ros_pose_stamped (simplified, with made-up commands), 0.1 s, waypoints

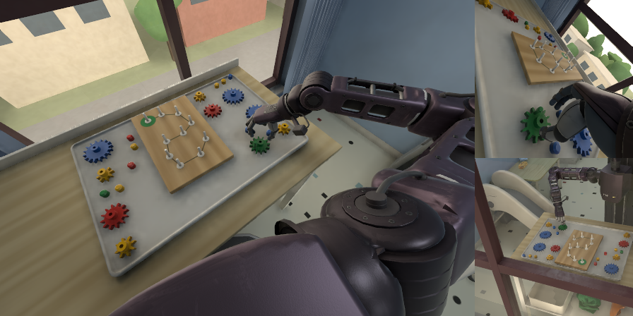R 391 -235 69, 0 0 -100, 70 71 0, 40, tips 13 13 104, 20 66 105, 5 66 105, -9 34 55, -18 33 50. Base. Camera 112 -31 495, 47 -21 -86, -41 -91 0
pose: {position: {x: 0.3913, y: -0.2349, z: 0.0692}, orientation: {x: 0.378, y: 0.926, z: 0.002, w: 0.000}}
gripper: {position: 0.0404}
thumb: {thumb_x: 0.0127, thumb_y: 0.0132, thumb_z: 0.1045}
index: {index_x: 0.0196, index_y: 0.0663, index_z: 0.1054}
middle: {middle_x: 0.0054, middle_y: 0.0662, middle_z: 0.1049}
ring: {ring_x: -0.0086, ring_y: 0.0336, ring_z: 0.0550}
little: {little_x: -0.0176, little_y: 0.0329, little_z: 0.0498}
base: {forward: 0.0000, left: 0.0000, turn_left: 0.000}

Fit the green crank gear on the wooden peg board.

pose: {position: {x: 0.3912, y: -0.2358, z: 0.0553}, orientation: {x: 0.437, y: 0.899, z: -0.001, w: 0.000}}
gripper: {position: 0.0313}
thumb: {thumb_x: 0.0126, thumb_y: 0.0183, thumb_z: 0.1045}
index: {index_x: 0.0196, index_y: 0.0612, index_z: 0.1054}
middle: {middle_x: 0.0054, middle_y: 0.0617, middle_z: 0.1057}
ring: {ring_x: -0.0087, ring_y: 0.0336, ring_z: 0.0563}
little: {little_x: -0.0178, little_y: 0.0330, little_z: 0.0500}
base: {forward: 0.0001, left: 0.0000, turn_left: -0.001}
